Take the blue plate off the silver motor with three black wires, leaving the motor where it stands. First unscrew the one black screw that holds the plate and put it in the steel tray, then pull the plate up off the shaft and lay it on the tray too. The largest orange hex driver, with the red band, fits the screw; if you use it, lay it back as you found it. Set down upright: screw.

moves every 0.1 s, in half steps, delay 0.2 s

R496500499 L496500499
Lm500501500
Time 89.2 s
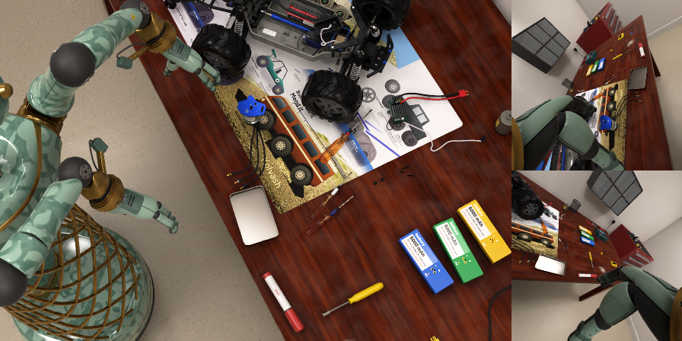C569 R443858364500600500595500468080t513490603i518589604m503590605e396804322 L460871441500600500405500533081t513510603i518411604m503411605e417799411

Li498500500m500516499
Li497500500m500537488
Li496500500m501548468
L498498499i497500500m502537463
Li498500500m501517472
hold
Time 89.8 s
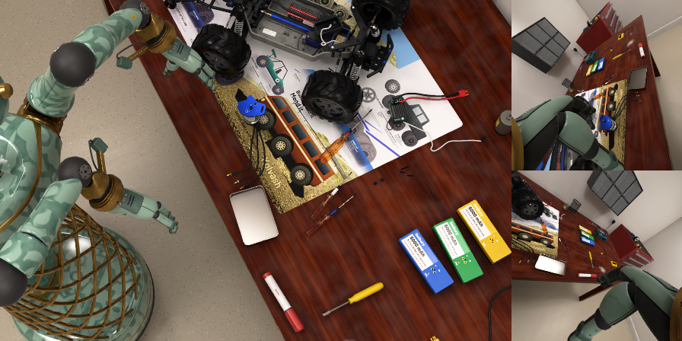C569 R443858364500600499595500468080t513490603i518589604m503590605e396804322 L460871441500600500405500533065t513510603i514411604m504454586e417799411

Lm500502494
Lm500500496
L499500498
L505504497504504499500
L515510500511512499500
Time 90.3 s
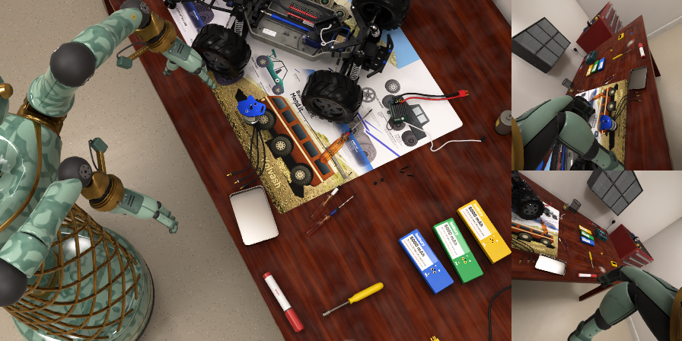C569 R443858364500600499595500468080t513490603i518589604m503590605e396804322 L460871441500600500405500533061t513511603i513411604m505464564e418799411

L527516499515520498500e516506511
L538520496519526497500e518506516
L551524489524532494500e523510515
L563528482528538489500e529514516
L577530472527542485500e532518519
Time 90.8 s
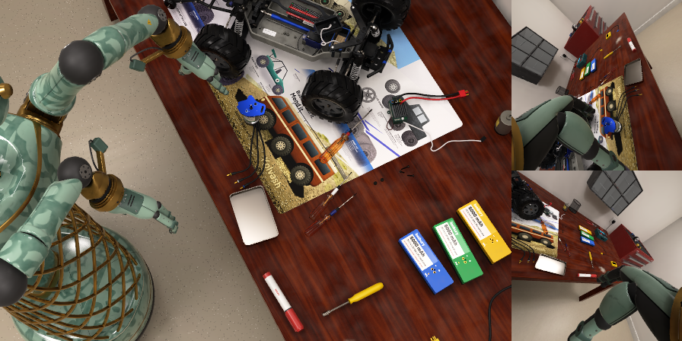C569 R443858364500600499595500468080t513490603i518589604m503590605e396804322 L468876441502599514413495548061t513511603i513411604m505463563e421800412

L587528458528544481500e535522522
L590524444527544477500e535524522
L592518430524542474500e537526525
L592510418519538470500e536528527
L585498412515532469500e534532526
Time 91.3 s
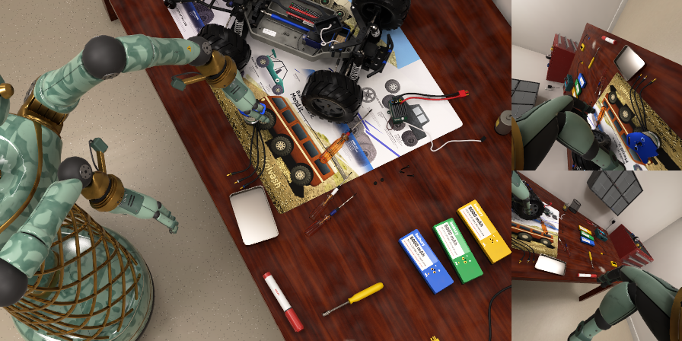C569 R443858364500600499595500468080t513490603i518589604m503590605e396804322 L493883431527590534437490577061t513511603i513411604m505463563e429805417

L577484412511524470500e532532526
L568470415506514471500e530532527
L560458426502506471500e528534527
L554448442499500475500e524536525
L546440463498492479500e522534525
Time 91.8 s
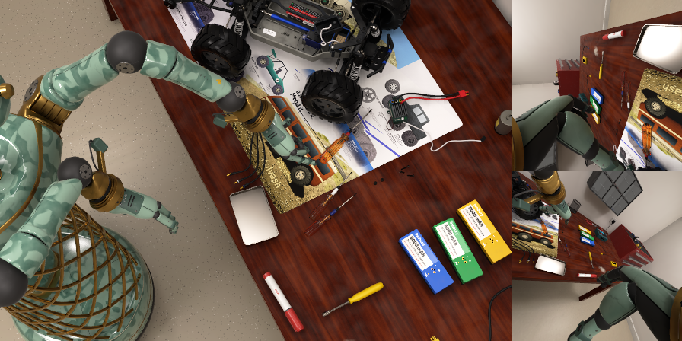C569 R443858364500600499595500468080t513490603i518589604m503590605e396804322 L516880407557575534454494589061t513511603i513411604m505463563e437813424

L538436484494486484500e521532522
L531438502493484490500e517530521
L522444517491482493500e514528518
L515452527492480498500e512526516
L509460536494480500500e510524515
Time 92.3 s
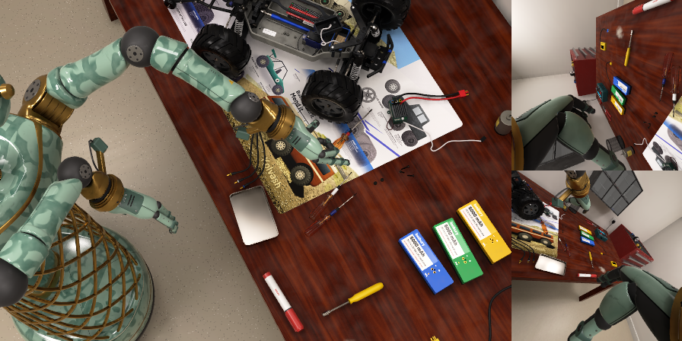C569 R443858364500600499595500468080t513490603i518589604m503590605e396804322 L529863402563567539444505583061t513511603i513411604m505463563e442820431

L502468538493482502500e507518512
L498476535493486504500e506518510
L496484530492490506500e507516506
L495490524495492505500e505512504
L494494513498494501500e506508500
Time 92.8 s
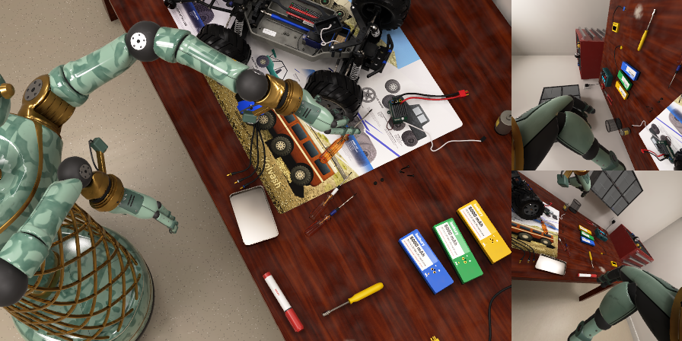C569 R443858364500600499595500468080t513490603i518589604m503590605e396804322 L531854413554572543431509572061t513511603i513411604m505463563e443825436

L495496505
L496498501
L494498498500500500500
L494500498
hold
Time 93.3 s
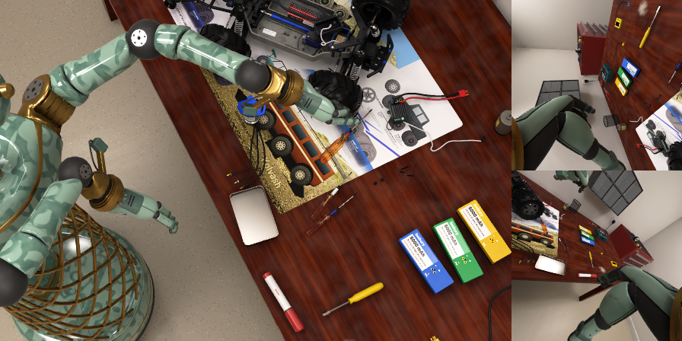C569 R443858364500600499595500468080t513490603i518589604m503590605e396804321 L531853416551574544428509569061t513511603i513411604m505463563e443826438

hold
hold
L490498497
hold
L492500498
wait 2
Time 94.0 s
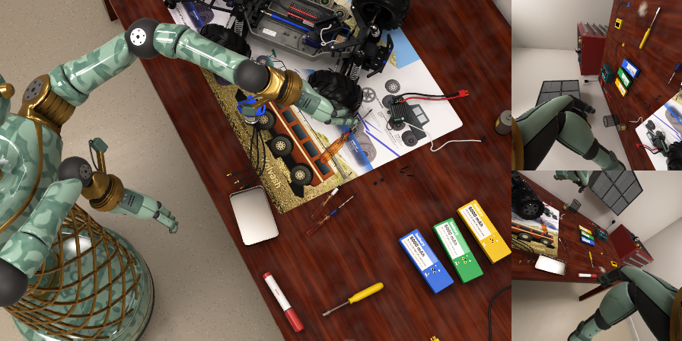C569 R443858364500600499595500468080t513490603i518589604m503590605e396804322 L530853415551574543428509569061t513511603i513411604m505463563e443826438

hold
R499504498 L494504498
R497514497e504516501 L494512498e504518495
R496524499e504530501 L496524501e504532493
R498534499e504540501 L496534499e504542493
R498544499e506544502 L494544498e505546495
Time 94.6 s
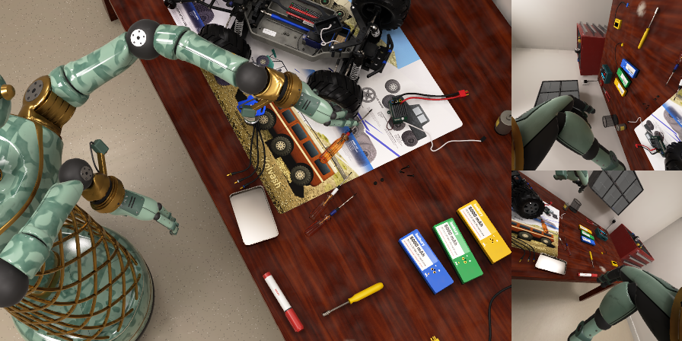C569 R443861364500600499595500468080t513490603i518589604m503590605e396805321 L530856416551574543428509569061t513511603i513411604m505463563e443827438

R496552499e508546502 L494552498e504548499
R496548499e506544502 L494546498e505546497
R496544499e506544502 L494542498e504544495
R496540499e504544499 L494540498e504544495
R496540499e504544501 L494540498e504546495
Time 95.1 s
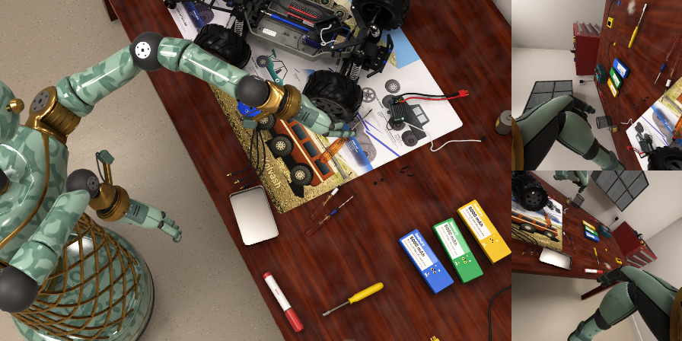C569 R443874364500600499595500468080t513490603i518589604m503590605e396816322 L530868416551574544428509569061t513511603i513411604m505463563e443838438

R496540499e504544501 L496542499e504546495
R496540499e504544501 L496542499e504546495
R499540498e504544501 L494540498e504546495
R499540498e504544501 L494538498e504546495
R496542499e506544502 L496540499e504544495
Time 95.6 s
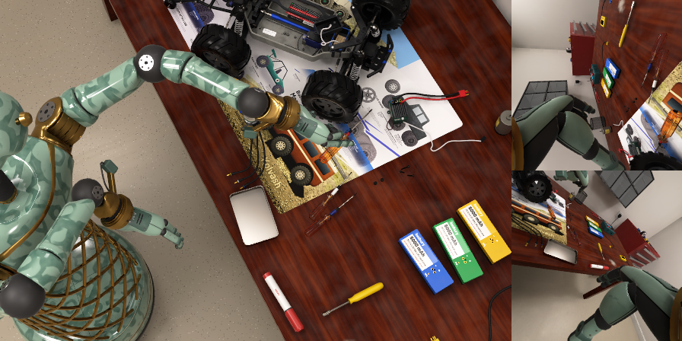C569 R443885364500600499595500468080t513490603i518589604m503590605e396828322 L530880415551574543428509569061t513511603i513411604m505463563e443850438

R496540499e506542502 L496540499e504544495
R498538499e504542501 L496536499e504542495
R498538499e504542501 L496538501e504542495
R496538499e504542501 L494538498e504544495
R496534499e502542501 L494534498e504544495
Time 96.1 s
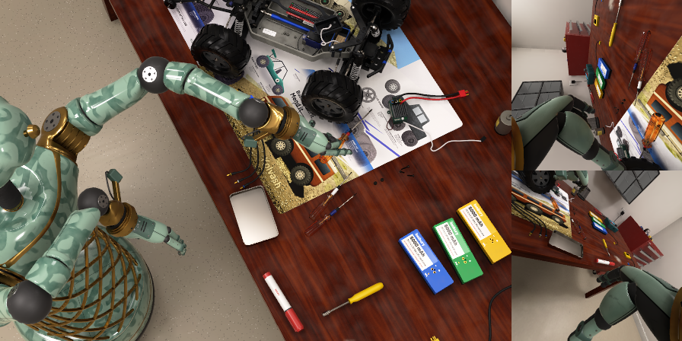C569 R443896364500600499595500468080t513490603i518589604m503590605e396840322 L530891416551574543428509569061t513511603i513411604m505463563e443862438

R496526499e500540500 L496526499e504540493
R498516499e502526501 L496514499e504526493
hold
hold
hold
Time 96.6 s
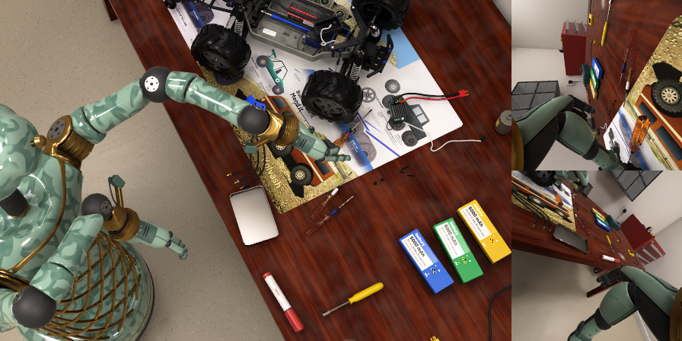C569 R443903364500600500595500468080t513490603i518589604m503590605e396849322 L530898415551574543428509569061t513511603i513411604m505463563e443871438

hold
L498516501t500498501i500502501
L498530501t500489501i500510501
L499534504t500488501i500511501
L501536504t500489501i500513501
R497500497 L501536504t500492499i500512500
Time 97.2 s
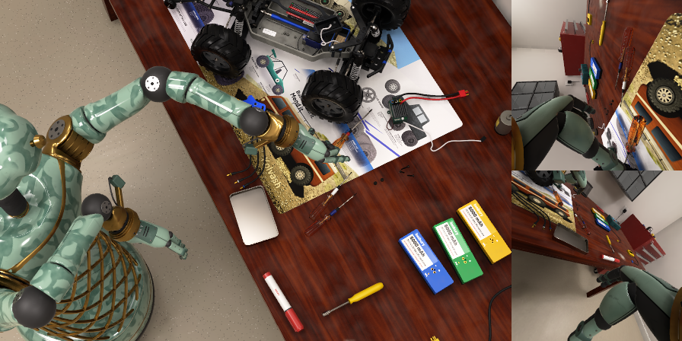C569 R443904364500600499595500468080t513490603i518589604m503590605e396849322 L530902416551574544428509569057t513509604i513415605m505463563e443872439

L499534504t500495499i500512500
L499530504t500491499i500509499
L498526501t500490500
L496522499t500495500i500505500m500500499
L496518499t501480497i502521496m501500497
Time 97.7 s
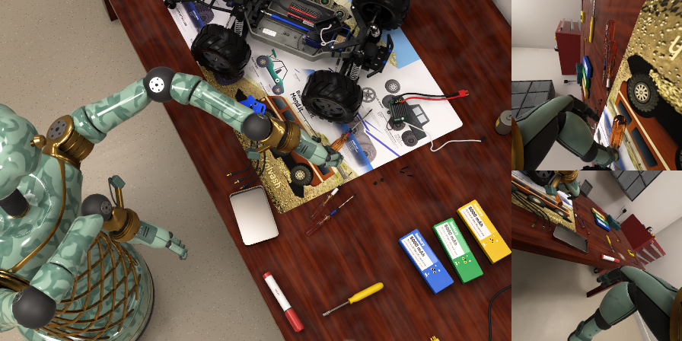C569 R443903364500600499595500468080t513490603i518589604m503590605e396849321 L531911417551574544428509569033t513494605i513434605m505463563e444875440

L496516501t500499500i500501500m501500500
L496512501t501481496i501515496m500500499
L496508499t499506501i498489502m500500501
L496506499
L496506499t500510501i499487502m500500501
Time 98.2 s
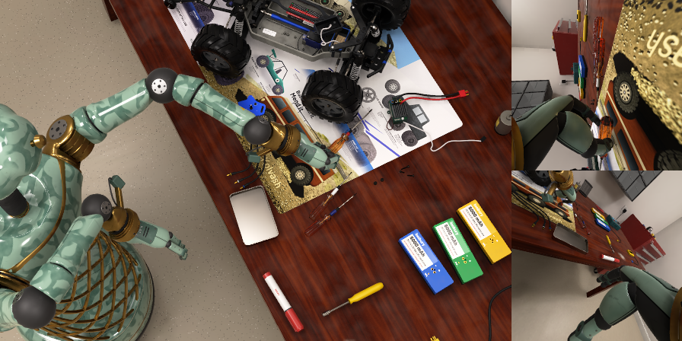C569 R443903364500600499595500468080t513490603i518589604m503590605e396849321 L531916418551574543428509569013t513480604i514445604m506463562e444877440

Lt500505500i500495500
Lt501504500
L496502501
Lt502504501
hold
hold
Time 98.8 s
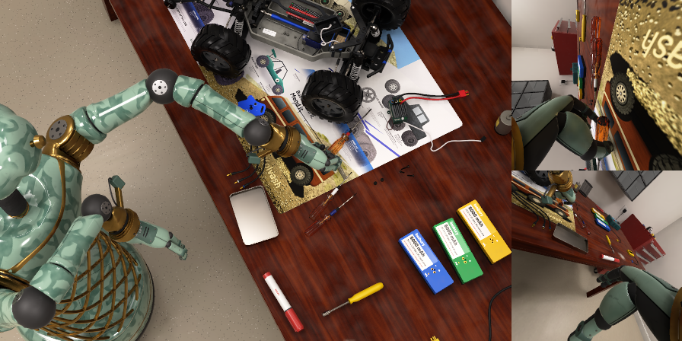C569 R443904364500600499595500468080t513490603i518589604m503590605e396849322 L531917417551574544428509569022t511484604i513436605m505463562e445877440

Lt502496500i500504500
hold
Lt502495500i500504500
Li500504500
Lt501496500i500504500
L499500498500500500500t501495500i500504500
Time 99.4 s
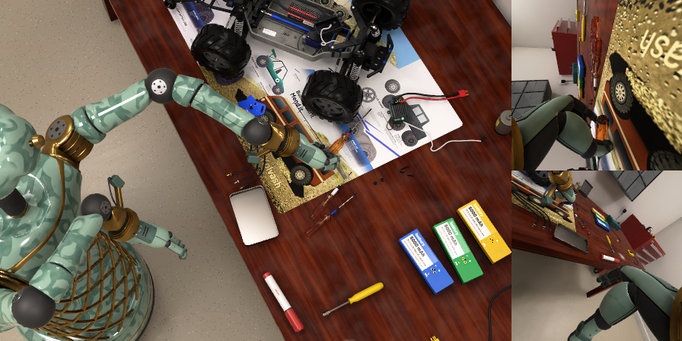C569 R443903364500600499595500468080t513490603i518589604m503590605e396849322 L531917418551574544428509569018t511482604i513439605m505463562e445877440

R498500499 Li500504500
Lt502495500i500504500
Lt502495500i500504500
Lt502495500i500504500
Lt502498499i500502499
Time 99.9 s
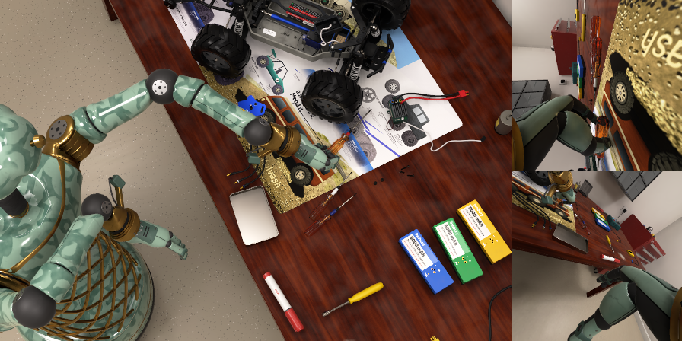C569 R443904364500600499595500468080t513490603i518589604m503590605e396849322 L531917418551574544428508569011t511477605i513445605m505463562e445877440

Lt502492498i501508498m500500499
Lt502491497i501508497m500500497
L496500499t502493498i501506498
Lt502492498i501506498m500500497
Li501506499m500500497
hold
